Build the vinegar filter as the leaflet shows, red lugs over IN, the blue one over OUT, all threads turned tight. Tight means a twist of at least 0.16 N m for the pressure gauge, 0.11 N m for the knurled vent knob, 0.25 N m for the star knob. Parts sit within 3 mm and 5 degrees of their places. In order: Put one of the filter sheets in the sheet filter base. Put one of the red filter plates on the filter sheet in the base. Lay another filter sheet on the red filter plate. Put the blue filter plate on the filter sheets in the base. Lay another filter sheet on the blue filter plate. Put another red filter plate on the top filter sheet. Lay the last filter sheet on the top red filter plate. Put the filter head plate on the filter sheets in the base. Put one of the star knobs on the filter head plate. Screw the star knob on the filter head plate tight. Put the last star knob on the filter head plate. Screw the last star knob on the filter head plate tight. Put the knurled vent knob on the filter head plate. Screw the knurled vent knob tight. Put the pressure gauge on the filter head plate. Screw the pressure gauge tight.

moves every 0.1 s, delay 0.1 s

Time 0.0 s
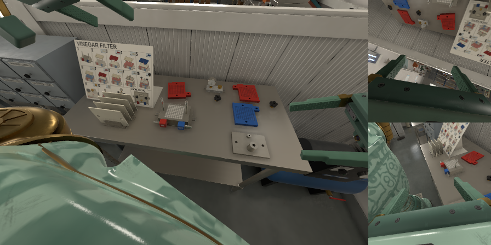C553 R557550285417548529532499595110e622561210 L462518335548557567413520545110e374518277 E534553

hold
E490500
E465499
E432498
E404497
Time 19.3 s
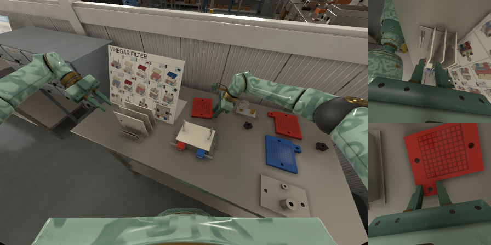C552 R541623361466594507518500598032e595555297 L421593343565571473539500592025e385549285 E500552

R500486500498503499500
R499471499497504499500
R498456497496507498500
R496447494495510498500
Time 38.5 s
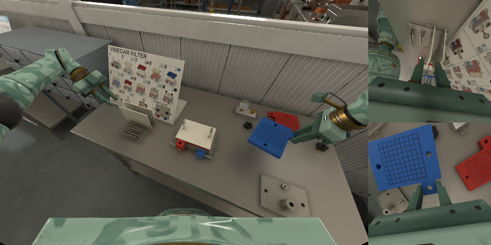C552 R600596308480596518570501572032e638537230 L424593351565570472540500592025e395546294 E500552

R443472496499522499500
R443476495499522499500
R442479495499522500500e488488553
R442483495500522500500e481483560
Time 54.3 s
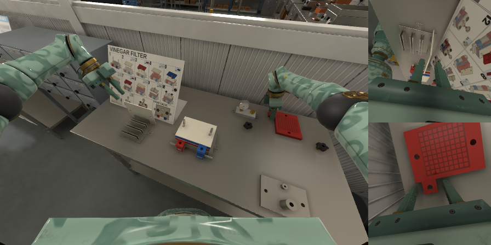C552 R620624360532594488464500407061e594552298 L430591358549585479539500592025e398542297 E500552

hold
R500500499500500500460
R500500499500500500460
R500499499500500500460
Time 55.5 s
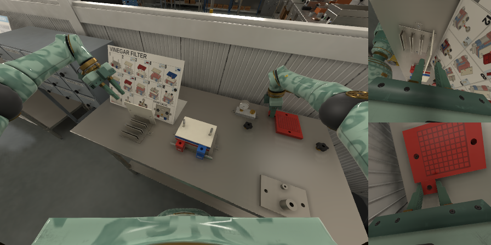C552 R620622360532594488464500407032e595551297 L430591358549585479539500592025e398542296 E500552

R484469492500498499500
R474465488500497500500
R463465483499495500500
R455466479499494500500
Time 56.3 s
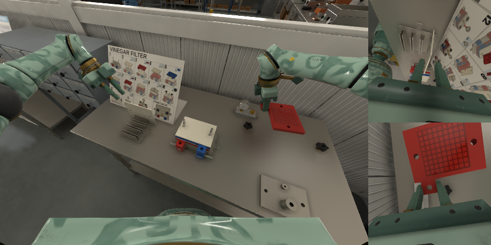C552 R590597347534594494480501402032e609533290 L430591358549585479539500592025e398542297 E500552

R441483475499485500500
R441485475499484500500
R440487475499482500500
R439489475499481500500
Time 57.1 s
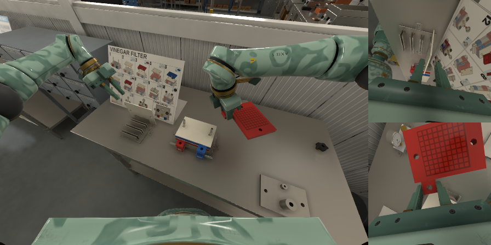C552 R539587328533594512533500405032e591524300 L430592358549585479539500592025e399542297 E500552

R437496475500471500500
R438497476500468501500
R442500478499466501500
R447503479499465500500
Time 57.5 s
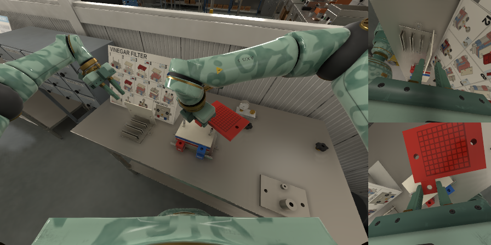C552 R512586318525594524570500429032e572522305 L430592358549585479539500592025e399542297 E500552

R459507484500471500500
R472510489500480500500
R486510494500489500500
R495508497
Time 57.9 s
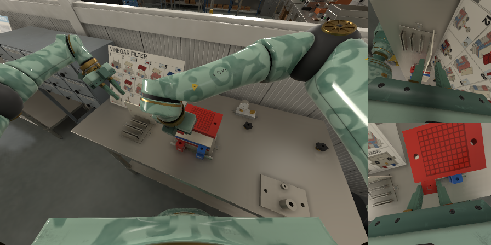C552 R497590312514594531591500459032e559523307 L430592358549585479539500592025e399542297 E500552

R499504499500499500500
hold
R500499499
hold
hold
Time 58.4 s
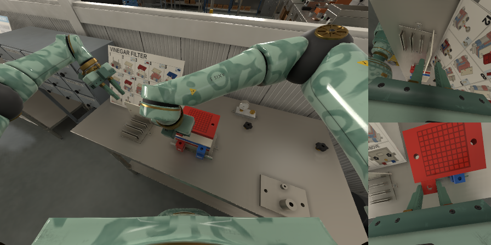C552 R496591312514594531592500461032e558525307 L430592358549585479539500592025e399542297 E500552

hold
R500500499
R500502498
R501503497501499500500
R501504497
R501504498
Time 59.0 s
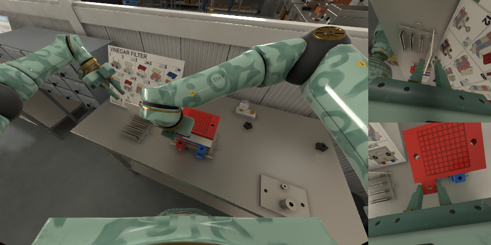C552 R496592311513594532592500461032e558525307 L430592358549585479539500592025e399542297 E500552

R500505499500500499500
R500504500
R500503500
R500503499
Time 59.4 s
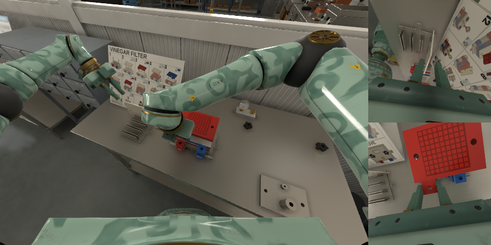C552 R496595311514594532592500462032e558527307 L430592358549585479539500592025e399542297 E500552

hold
hold
hold
R500505499
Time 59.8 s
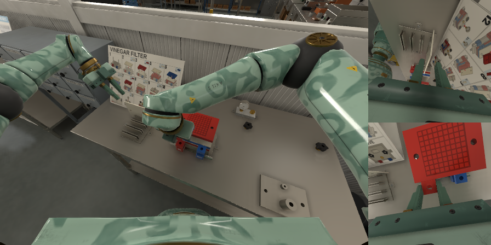C552 R496596311513594532592500461032e558527307 L430592358549585479539500592025e399542297 E500552

R500511499500500500500
R500517499
R501518499
R501514499
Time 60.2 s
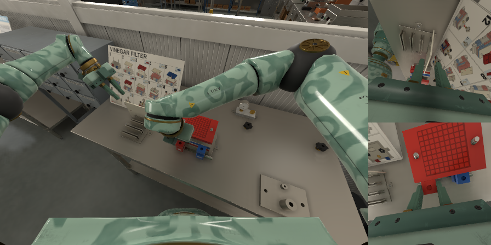C552 R496600311513594532592500461032e557530307 L430592358549585479539500592025e399542297 E500552

R500510499498500501523
hold
hold
hold
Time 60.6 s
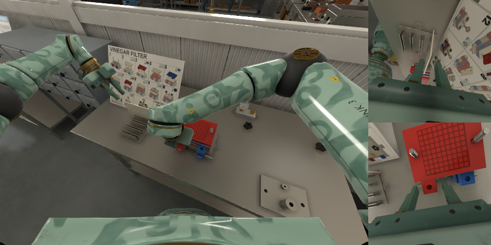C552 R496605311513594531592500461055e557533307 L430592358549585479539500592025e399542297 E500552

hold
hold
R500495497500500500511 L503503499499500500500
R500488495 L506507498
R504479495 L510513496499500500500
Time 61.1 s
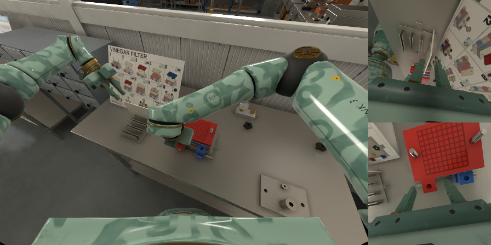C552 R496603311513594531592500461066e557533307 L431593358549585479539501592025e399542297 E500552

R512470496 L513518495
R525463500 L512519495
R537460503 L510516495500500501500
R543462504500500499500 L507510496
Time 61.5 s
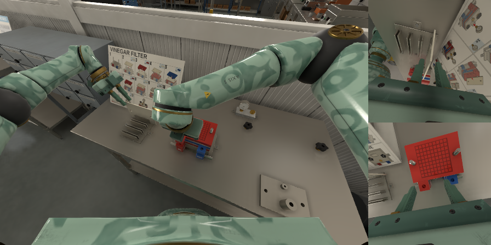C552 R504590310513594531592501461066e564525307 L436600356549585478539501592025e399546296 E500552

R542466503 L504506498500500500474
R531477501 L501502499
R519486500
R509493500
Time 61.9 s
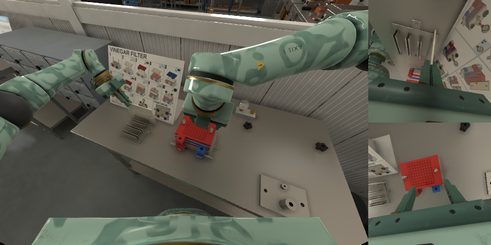C552 R519577311513594532592500462066e581515302 L437602356548585478539502592003e399548296 E500552

R503497500
hold
hold
L500494499
L500486499
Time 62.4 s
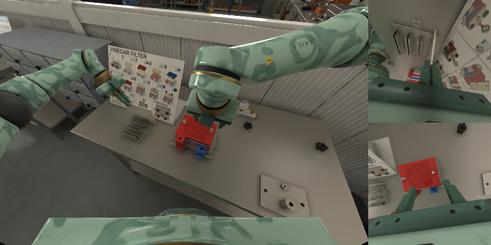C552 R520576311513594531592500461066e584514301 L437602356548585478539502592003e399548296 E500552

L501471499
L501459499
L500451499
L500449498501501499500
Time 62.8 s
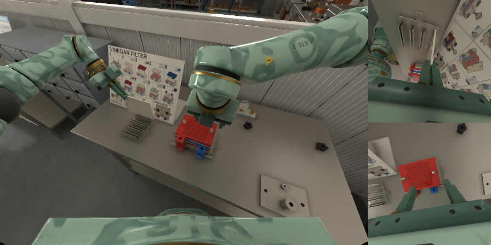C552 R520576311513594531592500461066e584514301 L437589356548585478539501592003e397543296 E500552

L499458494505501497500
L498471490510500495500
L496487486516500493500
L496499482522500491500
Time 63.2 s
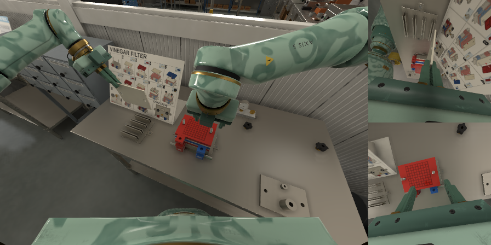C552 R520576311513594531592500461066e584514301 L437573353552584488539489591003e390536291 E500552

L499504479526500489500
L502506476529500487500
L507506475529500487500
L512506475529500487500
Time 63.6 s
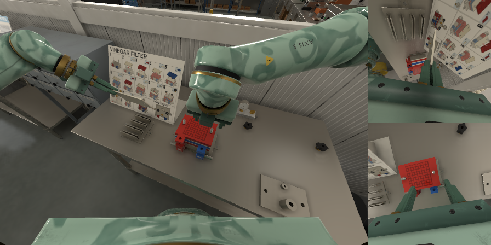C552 R520576311513594531592500461066e584514301 L436576344565573519534449579003e373545271 E500552

L519507476529500488500
L525507476528500488500
L533508477527500489500
L539509477525500490500
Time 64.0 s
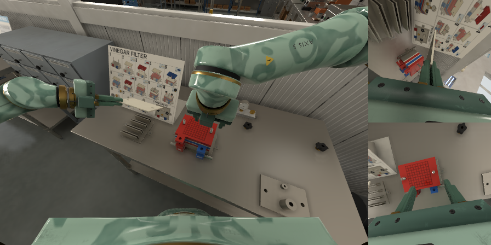C552 R520576311513594531592500461066e584514301 L445578334576547545522416550003e364547250 E500552

L541509480522500491500
L540508484517500492500e504516508
L532505489511500494500e505503517
L522502493507500497500e503494518
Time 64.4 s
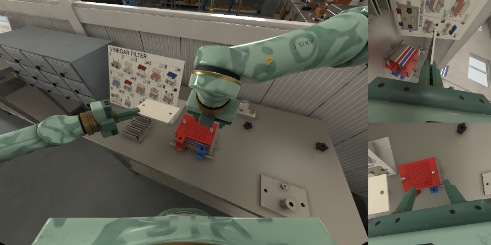C552 R520576311513594531592500461066e584514301 L462581326581522555510403524003e364552247 E500552

L518501494505500498500e504493518
L519503495504500499500e506502517
L530505494505500498500e511510525
L543508492506500497500
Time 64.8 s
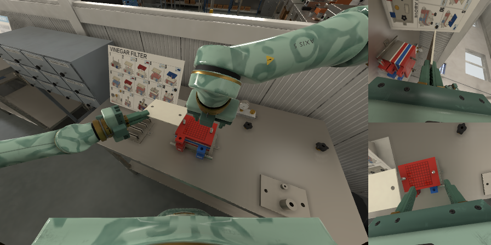C552 R520576311513594531592500461066e584514301 L471582323581515556507402516003e366550255 E500552

L552510492506500498500
L555512492505500499500
L546513494503500499500
L533513495
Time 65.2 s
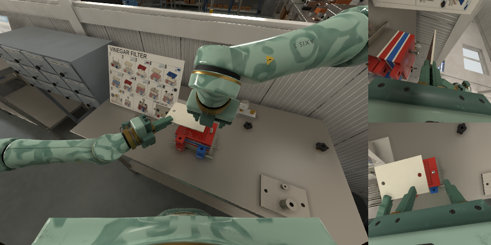C552 R520576311513594531592500461066e584514301 L493586320582507557503400508003e377560272 E500552

L518510497501500500500
L508507498
L502504499
L500501500
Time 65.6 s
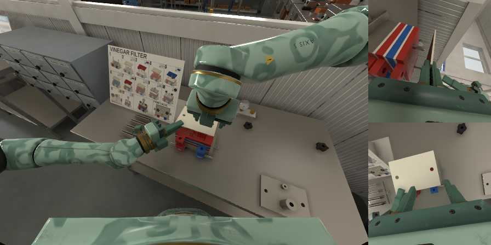C552 R520576311513594531592500461066e584514301 L500590319582506557503400506003e385566278 E500552

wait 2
L500500499
L500501497
L500503496
L500504496
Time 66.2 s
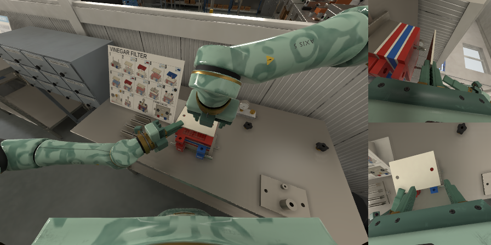C552 R520576311513594531592500461066e584514301 L500591318582506557503400507003e385567278 E500552

L500504497500501500500
L500505497
L500505498
L500505499
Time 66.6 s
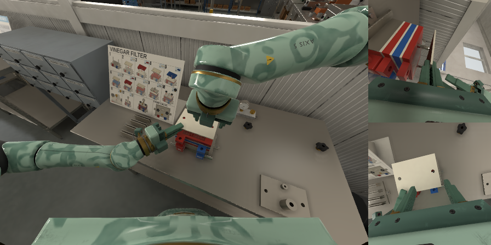C552 R520576311513594531592500461066e584514301 L500593317582506557503400507003e385568277 E500552

L500505499
L500505499
L500504500
hold
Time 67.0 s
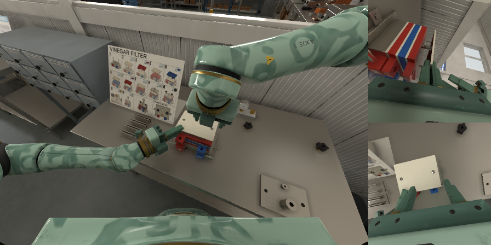C552 R520576311513594531592500461066e584514301 L500595317582506557503400507003e385569276 E500552

hold
L500499499498499501500
L501498499495499502500
L501499500492500503500
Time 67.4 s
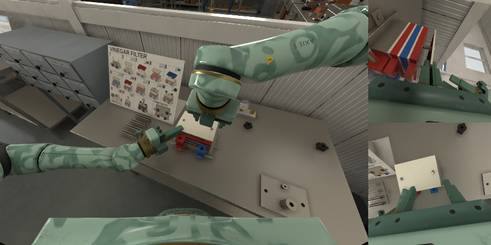C552 R520576311513594531592500461066e584514301 L500596317582507557504400508003e385569276 E500552

L500500500491500503500
L500502500494499502500
L500503500497499501510
L500502500
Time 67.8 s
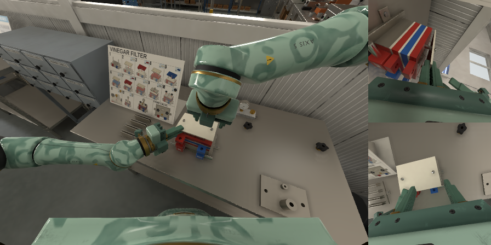C552 R520576311513594531592500461066e584514301 L500596317581517556508402519003e385565279 E500552

hold
hold
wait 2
L497499497
L492498494
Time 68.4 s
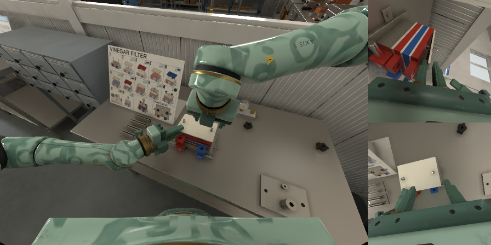C552 R520576311513594531592500461066e584514301 L500597317581518556508402520013e386565279 E500552

L485497489
L477495485
L468495484
L461495486
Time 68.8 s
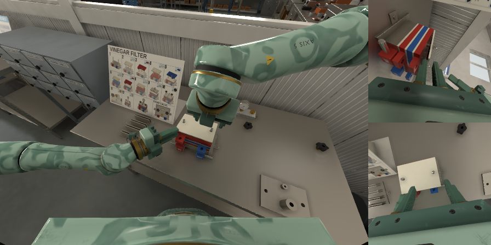C552 R520576311513594531592500461066e584514300 L494595313581518556508402520013e380563273 E500552

L457496489
L456497494
L459498497
L461499499
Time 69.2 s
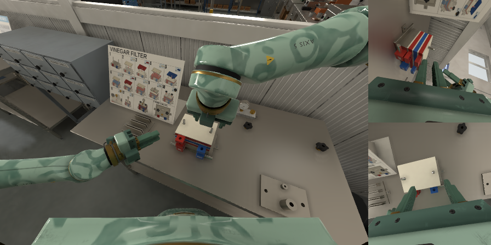C552 R520576311513594531592500461066e584514301 L476594309581518556508402520013e368555255 E500552

L463500500
L465500500
L470499499
L474499499
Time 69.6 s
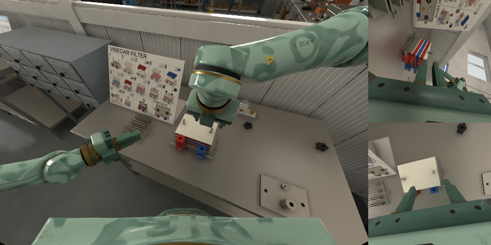C552 R520576311513594531592500461066e584514301 L459594309581518556508402520013e363547243 E500552

L481499499
L488500500
L495500500
hold
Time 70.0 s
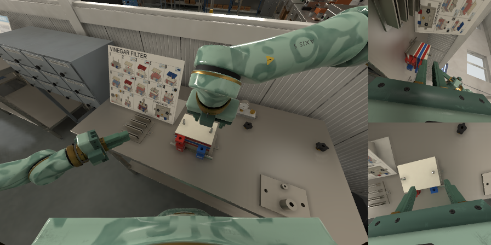C552 R520576311513594531592500461066e584514301 L451594308581518556508402520013e361542237 E500552

hold
hold
L500498500
R500495499501500500500e501497499 L500494500501500500500e500495499
R500486499e501489497 L500486499e500489498
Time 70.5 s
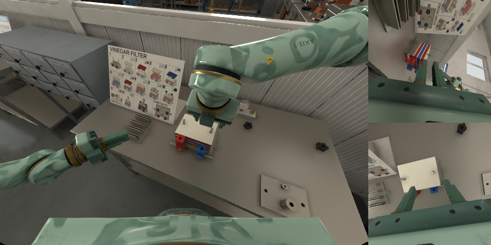C552 R520576311513594531592500461066e584514301 L450594309581518556508402520013e361542237 E500552

R500478499e501480494 L500479498e500483496
R501475499e501478493 L500475499e500481494
R500479499e501481495 L500479500500501500500e500483496
R500483500e501484496 L500483500e501485498
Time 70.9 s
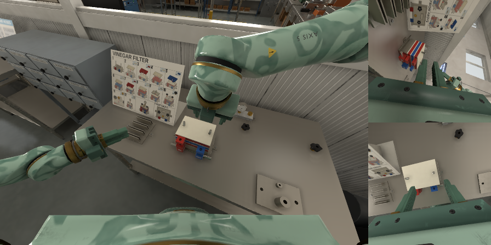C552 R520573313513594532592500461066e584514301 L450591311581518556508402519013e361543238 E500552

R500483500e500483496 L500483500e501485497
R500484500e501483496 L500483499e501486497
R500484500e500484496 L501484499e501487497
R500484500e501484497 L501484500e501487498
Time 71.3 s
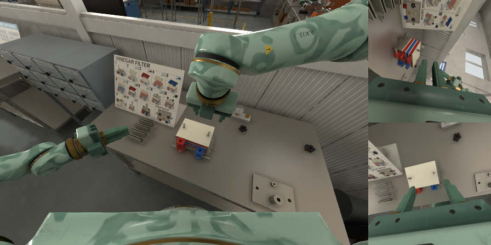C552 R520574316513594532592500461066e584514301 L450592313581517556508402519013e361544239 E500552

R500488500e500486498 L500488500e501488499
Le501494499
hold
hold
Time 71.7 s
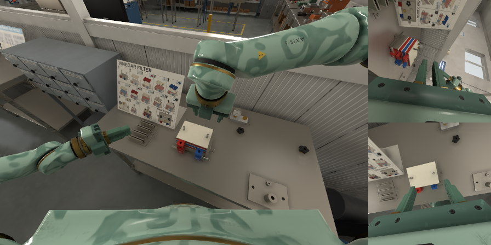C552 R520577318514594532592500461066e584515303 L450595315581517556508402519013e362546241 E500552

hold
hold
B500499501
B496495507
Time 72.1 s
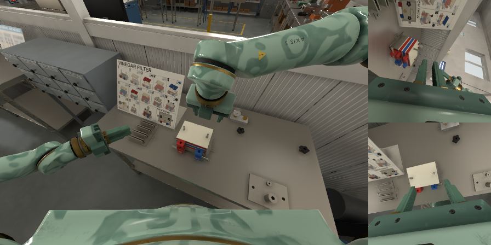C552 R520576317513594532592500461066e584515302 L450594315581517556508402519013e362546240 E500552

B490488516
B484480526
L502498497500500501500 B480472535
B476466543
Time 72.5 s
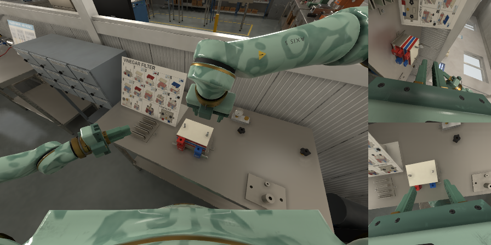C552 R520576317514594532592500461066e584515302 L450594315581517556508402519013e361546243 E500552

B473463547
B472462548
B473463547
B475466544
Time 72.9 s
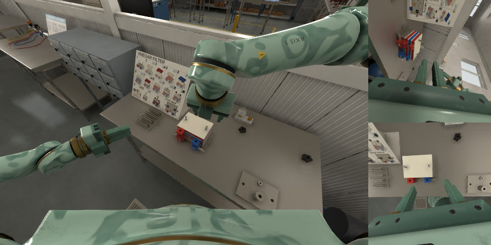C552 R520576317513594532592500461066e584515303 L450594315581518556508402519013e360546245 E500552

B478471538
L500500501 B483477529
B489485519
B495493508
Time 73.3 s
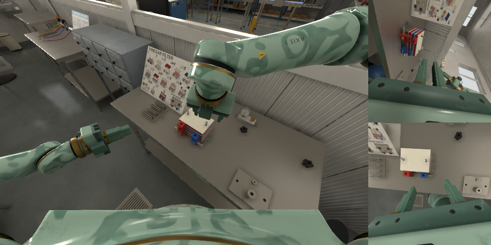C552 R520576318513594532592500461066e584515303 L450594315581518556509402519013e361546242 E500552

hold
hold
hold
hold
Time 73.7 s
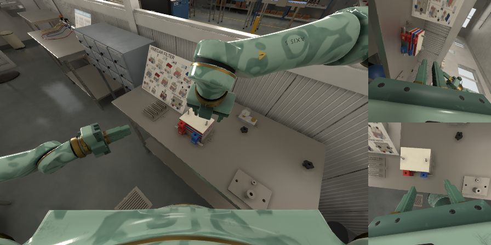C552 R520576317513594532592500461066e584515302 L450594315581518556508402519013e362546240 E500552

hold
hold
hold
hold
